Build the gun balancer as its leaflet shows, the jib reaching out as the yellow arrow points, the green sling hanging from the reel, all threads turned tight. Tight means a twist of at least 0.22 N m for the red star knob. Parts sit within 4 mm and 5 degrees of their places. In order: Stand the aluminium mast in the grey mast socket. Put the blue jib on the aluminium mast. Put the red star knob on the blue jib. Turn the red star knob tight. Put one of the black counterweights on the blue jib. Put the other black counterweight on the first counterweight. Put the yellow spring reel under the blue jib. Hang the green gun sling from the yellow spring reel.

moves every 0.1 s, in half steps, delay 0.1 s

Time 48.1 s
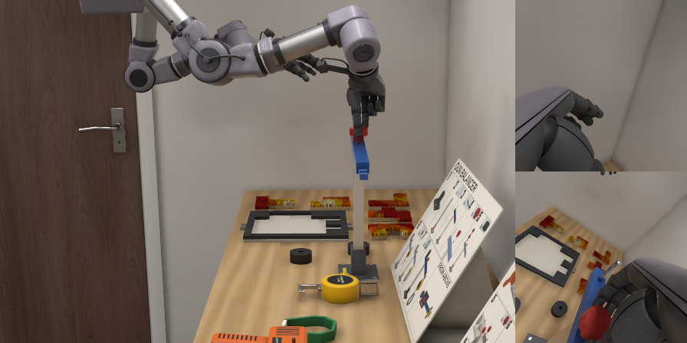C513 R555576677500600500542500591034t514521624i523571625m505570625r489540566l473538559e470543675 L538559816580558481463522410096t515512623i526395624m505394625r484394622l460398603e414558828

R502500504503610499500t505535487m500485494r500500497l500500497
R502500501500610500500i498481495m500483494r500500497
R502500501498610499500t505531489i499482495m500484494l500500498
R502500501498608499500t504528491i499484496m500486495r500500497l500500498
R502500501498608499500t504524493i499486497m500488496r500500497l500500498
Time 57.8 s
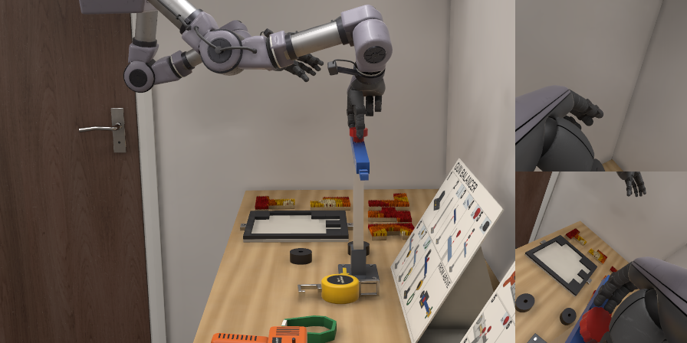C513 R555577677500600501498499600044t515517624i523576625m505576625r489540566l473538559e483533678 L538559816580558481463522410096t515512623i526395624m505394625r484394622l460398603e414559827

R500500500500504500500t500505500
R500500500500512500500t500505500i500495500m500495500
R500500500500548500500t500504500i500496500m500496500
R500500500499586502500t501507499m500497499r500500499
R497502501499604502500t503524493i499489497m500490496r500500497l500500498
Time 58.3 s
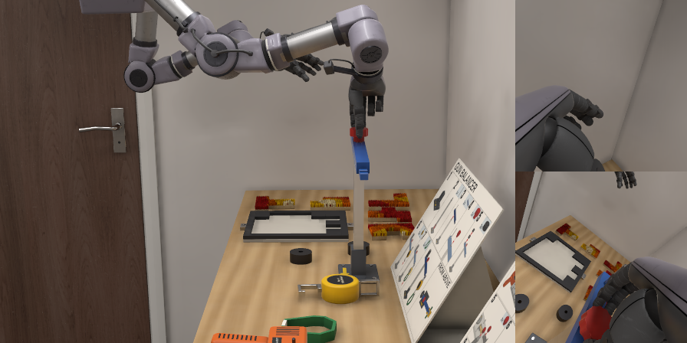C513 R555577677500600500523500597035t514521625i523571626m505570626r489540566l473538559e475540675 L538558816580557481463522410096t515512623i526395624m505394625r484394622l460398603e415559828

R499502502500608500500t504537486i499483494m500484493
R501502503501608498500t504534488i499483495m500485494r500500497l500500497
R503500502501610498500t504532489i499482495m500484494r500500497
R502500501500608500500t505530490l500500498
R502500501498608499500t504528491i499484496m500486495r500500497l500500498
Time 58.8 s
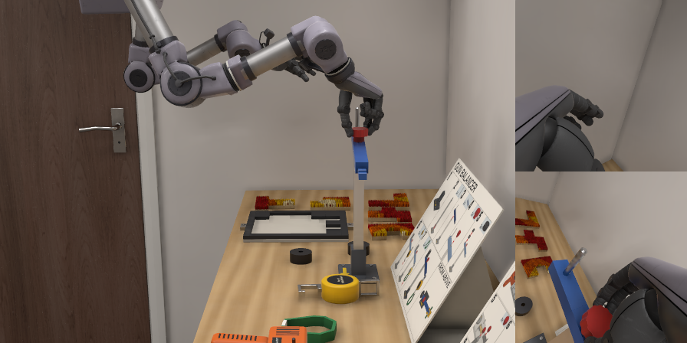C513 R555577677499600501595500532031t514524624i523570625m505570625r489540562l473538556e458553687 L538559816580558481463522410096t515512623i526395624m505394625r484394622l460398603e414559827

R502500501498608499500t504524493i499487497m500488496r500500497l500500498
R502500501497608501500t503522494i499488497m500489497l500501498
R503500499497610501500t503519495i499489497m500490497r500501497l500501498
R503500499497610501500t503518496i499489498m500491498l500501498
R502500501499610502500t503517496i499490498l500501498
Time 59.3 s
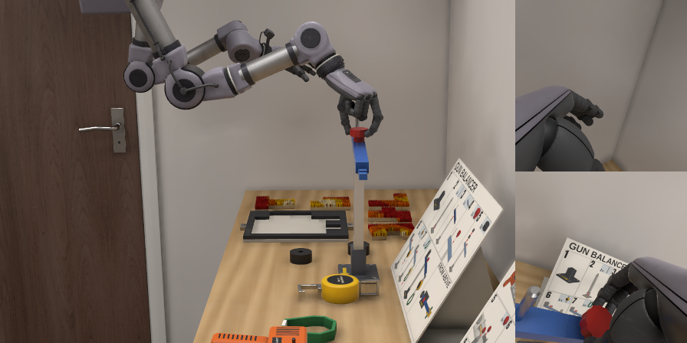C513 R555577677500600501578501438032t515523624i523571625m505570625r488541557l473539553e462552710 L538559816580558482463522410096t515512623i526395624m505394625r484394622l460398603e414559827

R502502501499610502500r500501499
R501502498496610502500m500492497l500501499
R500502500498610503500
R500502500499610502500
R499500497499600502500t502519495r500501500
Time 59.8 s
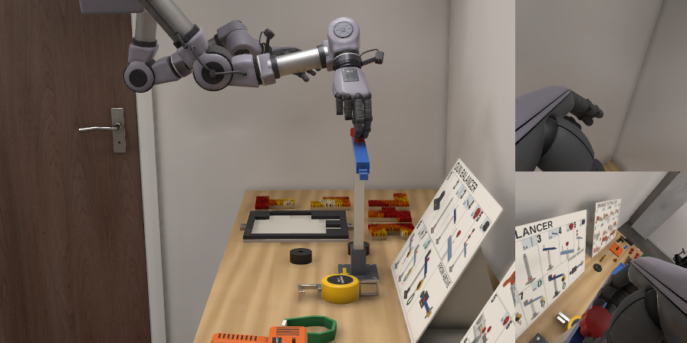C513 R556577677501600501488501401032t515523624i523570625m505569625r488542556l472540551e481539713 L538558816580557481463522410096t515512623i526395624m505394625r484394622l460398603e414559827

R497500498498564503500t502520494i499489497m500491497
Rt502521494
R497500501501504503500t503518496i499490498m500492498
Rt503516497i499491498
Rt503517496
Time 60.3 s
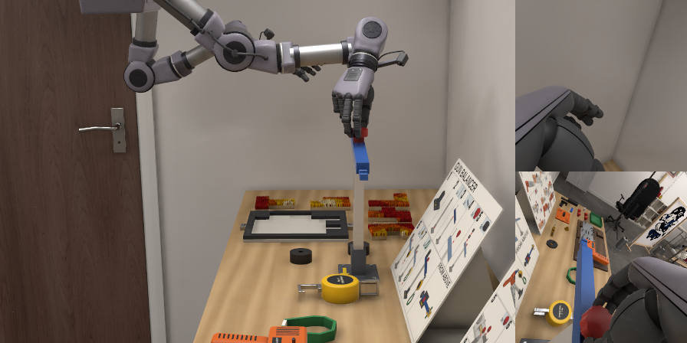C513 R555577676500600501452500412032t515523624i523571625m505570625r488543556l472540551e487533711 L538559816580558481463522410096t515512623i526395624m505394625r484394622l460398603e414559827

hold
Rt501513497i499493498m500494498
R500500500500498500500t500504499i500498499m500498499
R500500500500490500500t500499500i500501500m500501500
R502500501501456498500
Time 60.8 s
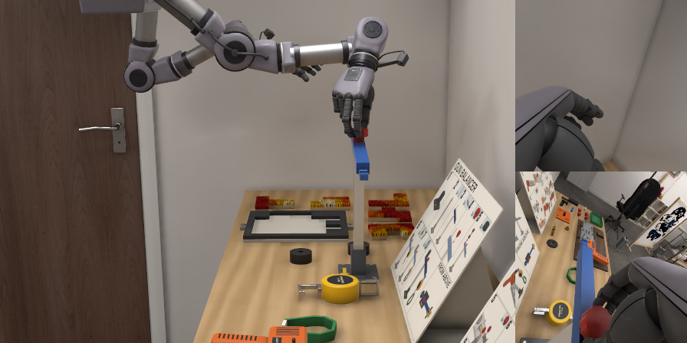C513 R555577676499600501455501411034t515522624i523572625m505570625r488543556l472540551e487534711 L538559816580558481463522410096t515512623i526395624m505394625r484394622l460398603e414559827

R502502501501420498500t500499500i500501500m500501500
R499502502498404499500i500501500m500501500
R499500502498402499500t500497500i500503500m500503500
R499500502499398497500t500496500i500504500m500505500r500499503l500499502
R500500500499400497500r500499505l500498505
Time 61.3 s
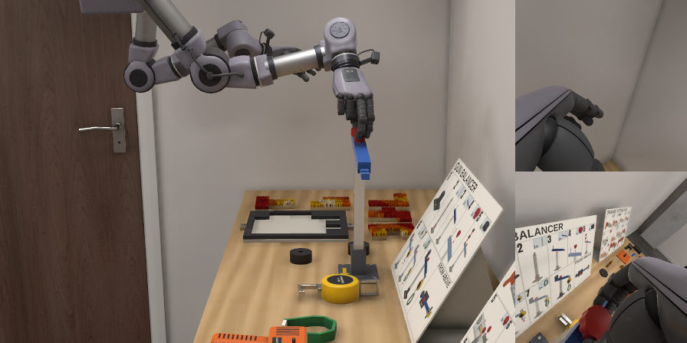C513 R556577677499600501537501407041t516518624i523575625m505574625r488543557l472540551e469548714 L538559816580558481463522410096t515512623i526395624m505394625r484394622l460398603e414558828

R500500500499402497500t500499500r500499505l501498506
R500500500501402498500r500499505l500499505
R498500499501400498500r500499505l500500504
R498498499501400498500r500499504l500500502
R499498502501398498500
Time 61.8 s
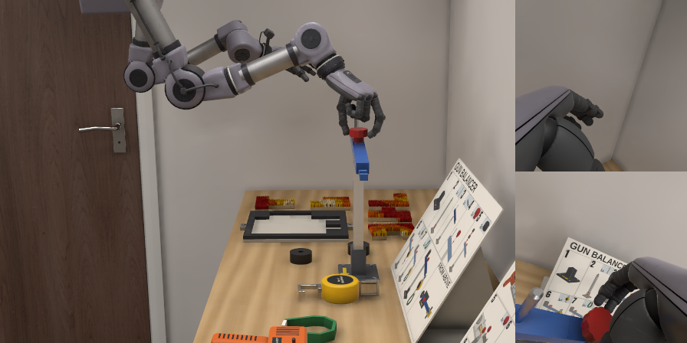C513 R555577677499600500596501474044t516517624i523577625m505576625r489541565l473538559e458555701 L538559816580558481463522410096t515512623i526395624m505394625r484394622l460398603e414558828

R499500502501400498500r500499501
R498500499503402499500
R498498499503398499500
R499498497503398499500
R498498499503400499500
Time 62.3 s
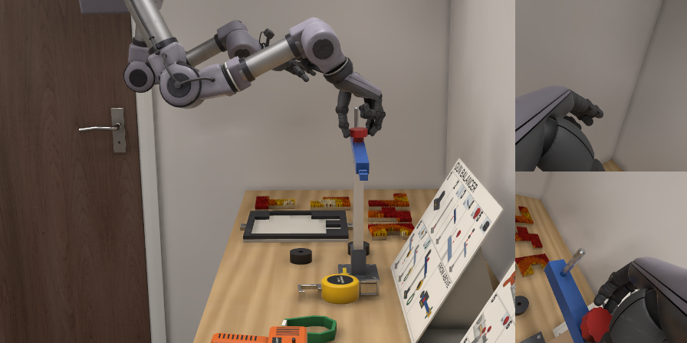C513 R555577677501600499578500562044t516517624i523577625m505576625r489540566l473538559e462549679 L538559816580558481463522410096t515512623i526395624m505394625r484394622l460398603e414558828

R499498497503402502500l500500501
R501498498503406502500
R500496500503442499500
R499498502502478501500
hold
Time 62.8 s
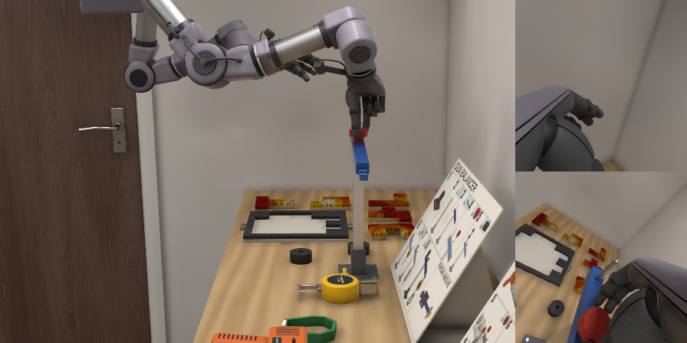C513 R555577677501600501527499596044t516517624i523577625m505576625r489540566l473538560e476539675 L538559816580558481463522410096t515512623i526395624m505394625r484394622l460398603e414559827

hold
R500500500500502500500t499502500i500498500m500498500
R500500500500504500500t499505500i500495500m500495500
R500500500500506500500m500495500
R500500500500512500500t500504500i500495500m500495500
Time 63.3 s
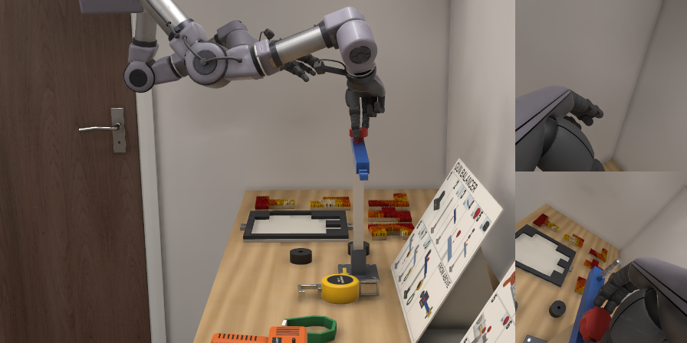C513 R555577677500600501529499596037t515521624i523573625m505572625r489540566l473538560e475539675 L538559816580558481463522410096t515512623i526395624m505394625r484394622l460398603e414559827

R500500500500550500500t501500500i500496500m500499500
R500500500499588502500t502514497i500493499m500493498r500500499l500500499
R499502502500606500500t503530491i499487497m500487495r500500497l500500497
R501502503500612500500t504540484i499482494m500481492
R502500501500612500500t504537486r500500497
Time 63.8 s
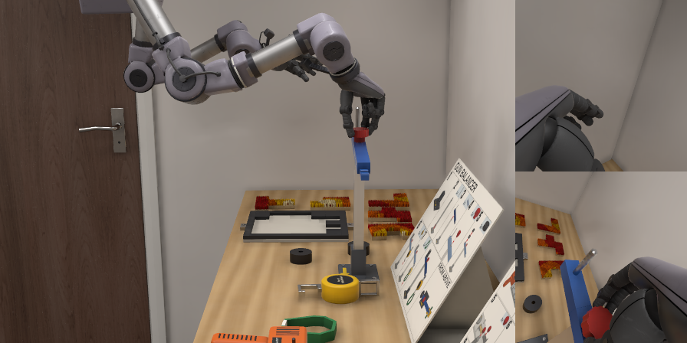C513 R555577677499600500587500549032t514524624i523570625m505571625r489540564l473538557e460550681 L538559816580558481463522410096t515512623i526395624m505394625r484394622l460398603e414559828

R502500501500612500500t505535487i499482495m500481493r500500497l500500498
R502500501498612499500t505532489i499483496m500482494l500500498
R502500501497614501500t504528491i499486496m500485495r500500497l500500498
R501502498499612502500t503524493i499488497m500487496r500501497l500500498
R501502498497612501500t503520495i499490498m500489497l500501498
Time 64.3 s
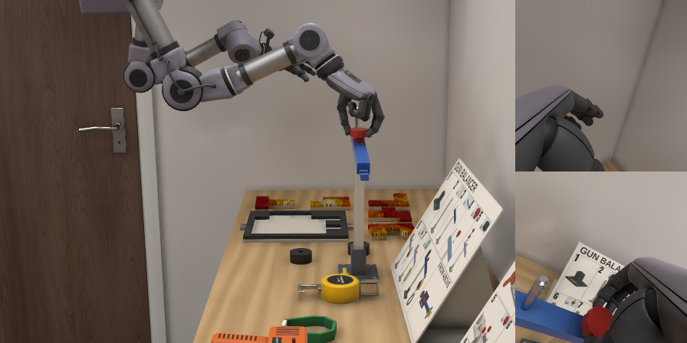C513 R556577677500600502587501450032t514524624i523570625m505571625r489540559l473538555e459554705 L538558816580558482463522410096t515512623i526395624m505394625r484394622l460398603e414559827

R500500500496612502500t502517496i499491498m500490497r500501498l500501498
R500502500498614503500t502515496i499492498m500491497r500501498l500501498
R501502498499612502500t501515497i499493498m500492497l500501498
R501502498499612502500t502517496i499492498m500491497r500501499
R500500500498614503500t502523494i499490497m500489496r500501499l500501499
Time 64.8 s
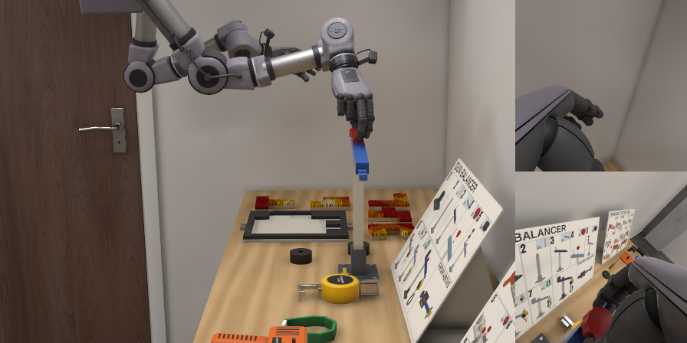C513 R556577677501600502501502400033t514522624i523570625m505570625r488542556l472539552e476543714 L538559816580557481463522410096t515512623i526395624m505394625r484394622l460398603e414559827

R498500499498606503500t503526493i499488497m500487496
R498500499498568503500t503527492
Rt504527492
Rt504526492
Rt504525493
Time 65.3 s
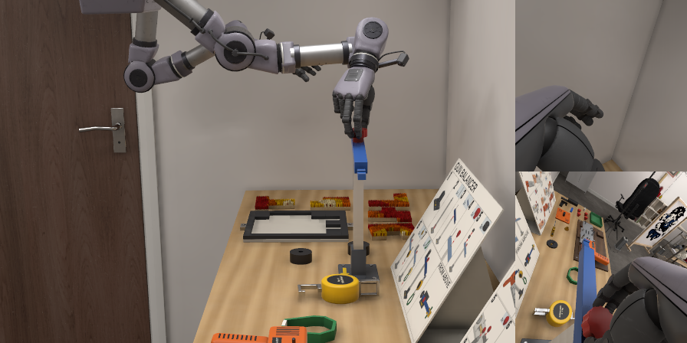C513 R555577676500600501452500412032t514523624i523570625m505571625r488543556l472540551e487533711 L538559816580558481463522410096t515512623i526395624m505394625r484394622l460398603e414559827

Rt503519495i499491498m500490497
Rt501506499i500497499m500496499
R500500500500490500500t499500500i500501500m500501500
R500500500501456498500t499500500
R499502502501420498500t499500500i500501500m500501500
R498502503500404500500t500499500m500501500
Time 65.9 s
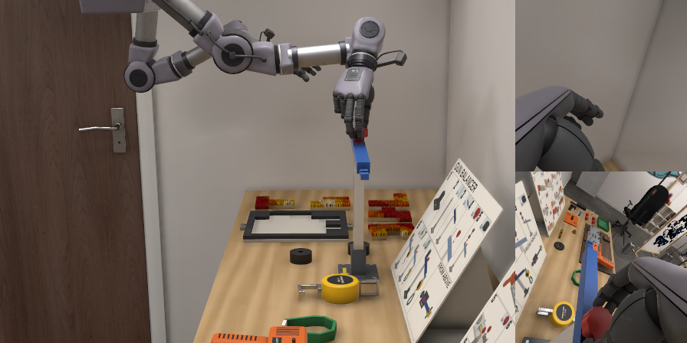C513 R556577676500600501472501404035t514521624i523572625m505572626r488543556l472540551e480540713 L538558816580558481463522410096t515512623i526395624m505394625r484394622l460398603e414559828

R499500502498400499500t500497500i500503500m500503500
R500500500499402497500t500495500i500504500m500505500
R500500500499400497500t500496500m500504500r500500501l500500501
R500500500499400497500t500498500m500501500r500499505l500499504
R499500502499402497500r500497506l501498505
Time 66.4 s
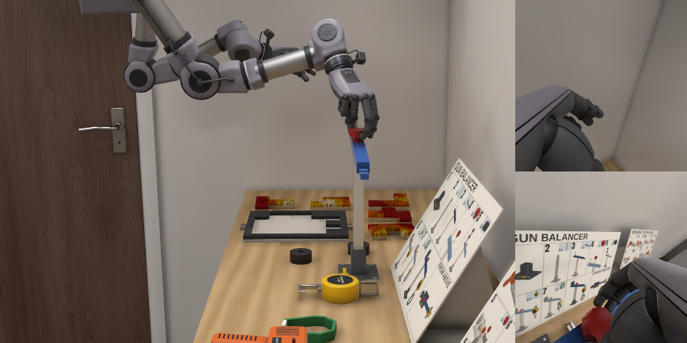C513 R556577677499600501561501421044t514517624i523576625m505577626r488542556l472540552e463552711 L538559816580558481463522410096t515512623i526395624m505394625r484394622l460398603e414558828

R498500499501400498500t501500500r500498507l501498506
R500498500501398498500r500499505
R500498500501402498500r500500504l500500503
R499500502503402499500
R498500499503400499500l500500501
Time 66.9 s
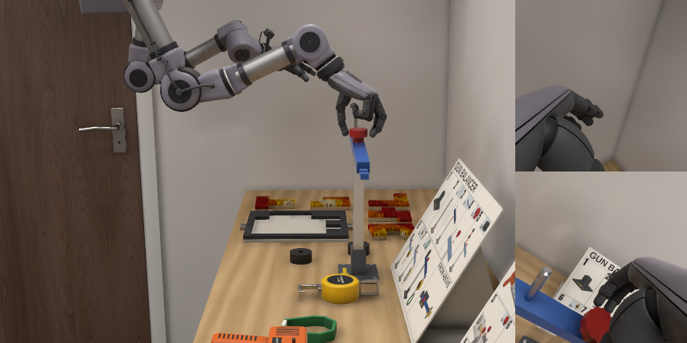C513 R555577677500600499600500501044t515517624i523576625m505576626r489540565l473538559e457554691 L538559816580558481463522410096t515512623i526395624m505394625r484394622l460398603e414558828

R498498499503398499500
R498498499503400499500
R498498499503398499500
R499498497502402501500
R501498498502406501500
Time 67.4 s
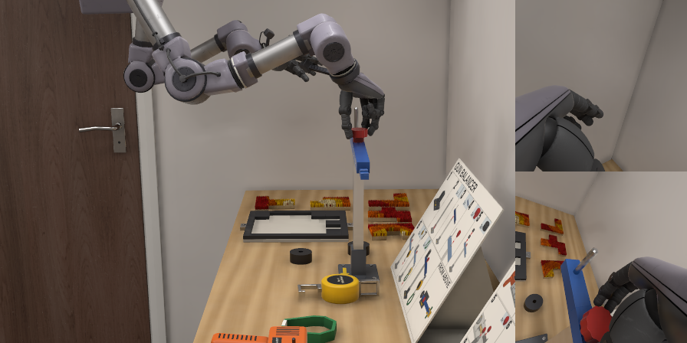C513 R555577677501600499559500581044t515517624i523576625m505576626r489540566l473538559e469544676 L538559816580558481463522410096t515512623i526395624m505394625r484394622l460398603e414559827

R500496500503440502500
R500496500503478502500
hold
R500500500500500500500
hold
